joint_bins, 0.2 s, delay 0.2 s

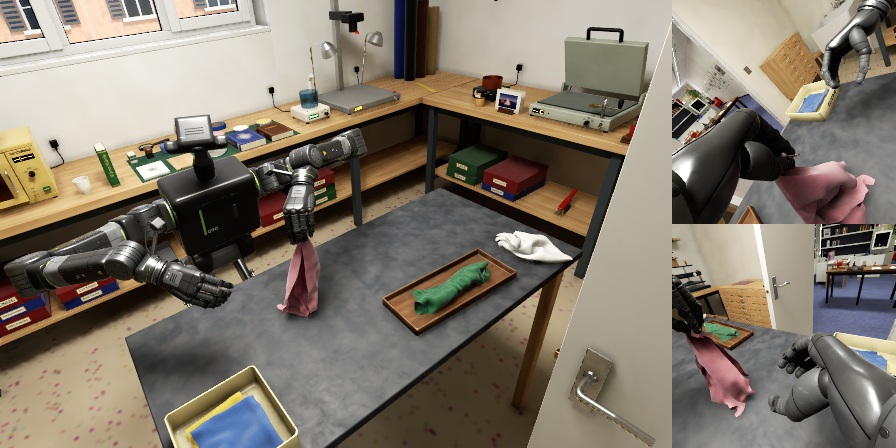R joints 117 69 -90 113 106 -39 47, 509 -155 189, 0 72 -69, 97 16 17, 38, tips 15 20 124, 21 73 125, 4 73 125, -12 74 122, -27 75 109. L joints 129 45 -90 107 94 -52 27, 519 56 233, 23 -22 -95, -68 66 -32, 0, tips 14 -39 125, 21 -53 126, 2 -49 125, -12 -47 122, -28 -49 109. Torso joints 179. Base. Camera 1303 -333 823, -70 47 -54, 59 80 -8

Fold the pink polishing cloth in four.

128 124 127 129 122 130 135 102 128 128 128 128 128 128 128 128 128 128 128 128 128 128 128 142 125 122 132 105 121 165 0 128 128 128 128 128 128 128 128 128 128 128 128 128 128 128 129 128 128 128
